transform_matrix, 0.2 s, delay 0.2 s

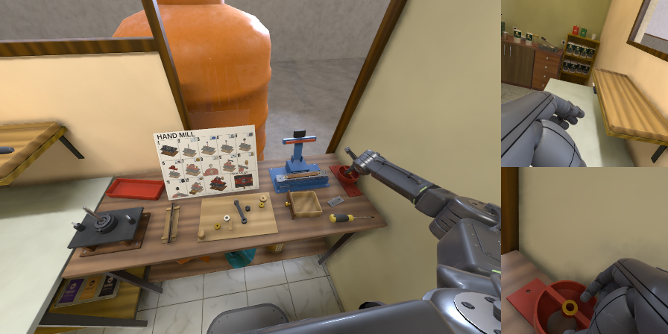R 587 -555 98, 36 10 -93, 26 -96 0, 23, tips 13 15 104, 13 64 106, 5 36 63, -8 34 55, -18 33 50. L 398 419 482, 79 25 -56, 30 -95 0, 81, tips 13 10 103, 18 -89 104, 3 -89 105, -11 -90 102, -24 -88 86. Base. Head -9 46. Camera 132 -13 668, 69 -10 -72, -15 -99 0
right matrix: 0.894 0.265 0.361 0.587 0.245 -0.964 0.101 -0.555 0.375 -0.002 -0.927 0.098; gripper: 0.023; thumb: 0.013 0.015 0.104; index: 0.013 0.064 0.106; middle: 0.005 0.036 0.063; ring: -0.008 0.034 0.055; little: -0.018 0.033 0.050
left matrix: 0.533 0.301 0.791 0.398 0.168 -0.954 0.250 0.419 0.829 0.000 -0.559 0.482; gripper: 0.081; thumb: 0.013 0.010 0.103; index: 0.018 -0.089 0.104; middle: 0.003 -0.089 0.105; ring: -0.011 -0.090 0.102; little: -0.024 -0.088 0.086
base: 0.000 0.000 0.000
head: -0.150 0.799

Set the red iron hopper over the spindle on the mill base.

right matrix: 0.894 0.264 0.362 0.592 0.244 -0.964 0.101 -0.560 0.375 -0.002 -0.927 0.093; index: 0.012 0.064 0.106; middle: 0.005 0.036 0.062; ring: -0.008 0.033 0.055
